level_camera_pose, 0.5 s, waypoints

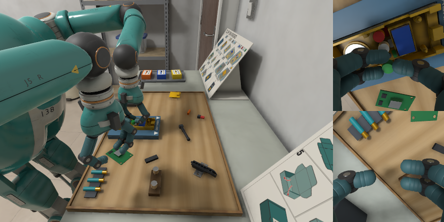R -131 314 298, 0 100 0, 61 0 80, 28, tips 0 -23 129, 12 22 131, -12 22 131. L -122 380 526, 0 100 0, 91 0 -42, 6, tips 0 13 129, 12 -7 130, -12 -13 131. Base. Camera 430, -1 54 84, 100 2 0
R467578325500600500561500580028t500500500i500500500m500500500 L469595382500600500591500458006t500500500i500500500m500500500 B500500500

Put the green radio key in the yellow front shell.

R467578325500600500561500580027 L469599382500600500591500458003t500498499m500502499
